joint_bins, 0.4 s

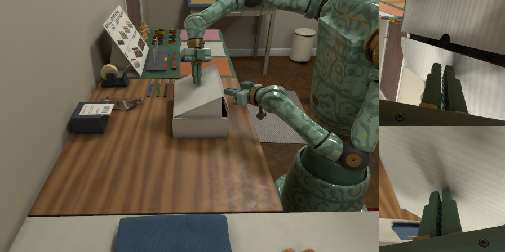R joints 111 14 -120 59 -56 68 77, 618 -33 149, -4 50 -87, -93 -32 -15, 3. L joints 20 19 -31 120 -154 49 -27, 499 6 125, 61 -75 -25, 77 63 0, 4. Torso joints 268. Base. Camera 646 996 648, 0 -82 -57, -100 0 0

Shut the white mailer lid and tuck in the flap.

128 128 128 128 128 128 128 16 130 127 128 124 130 126 127 17 128 128 128 128
